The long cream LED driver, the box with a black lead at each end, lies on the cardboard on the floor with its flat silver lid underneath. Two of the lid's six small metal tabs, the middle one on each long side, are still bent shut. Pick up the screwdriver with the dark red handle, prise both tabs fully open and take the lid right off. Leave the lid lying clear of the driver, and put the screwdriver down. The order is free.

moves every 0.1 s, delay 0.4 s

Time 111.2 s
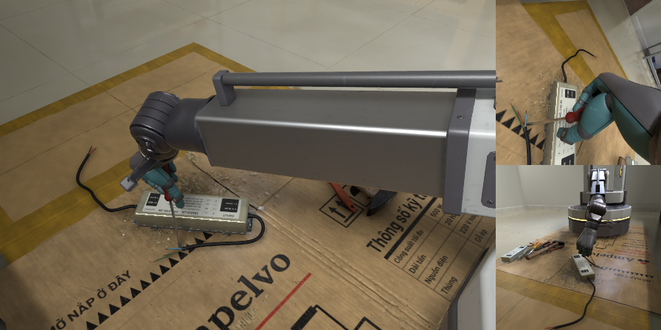C543 R456634382528596505426519564026t522499623i520541608m505540609r491532598l484529576e487573354

R501492484504501506500
R501492483505501507500
R501493482505501507500
R502493481505501507500
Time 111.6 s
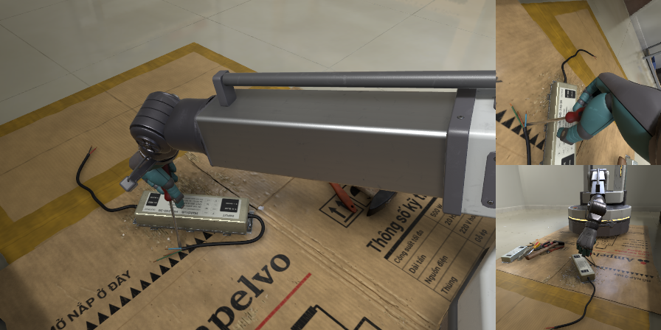C543 R456633381527596506426517565027t522499623i520541608m505540609r491532598l484529576e488573351

R502495485504501507500
R502496491501501508500
R502498498498501509500t499499500i500499501
R503499503497501509500t498499500
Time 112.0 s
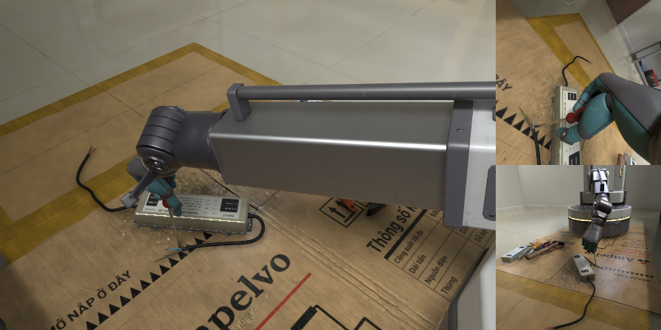C543 R456630374517598513425505566027t522499623i520541608m505540609r491532598l484529576e493572341

R502500505496501509500t497498500i500499502
R502500506496501508500r500501501
R502500505497501506500t498498500
hold
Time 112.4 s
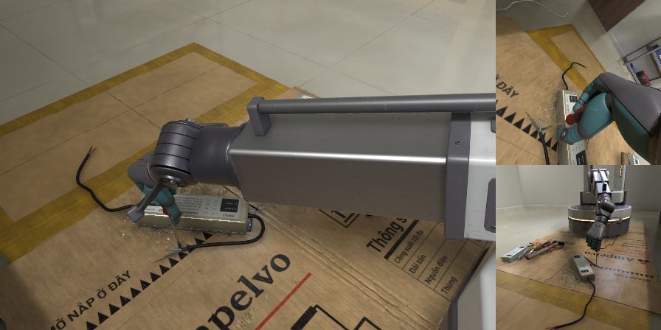C543 R456629371506599513426495568027t521499623i520541609m505540609r491532598l484529576e499573339

Rt499499500
hold
hold
R500501500
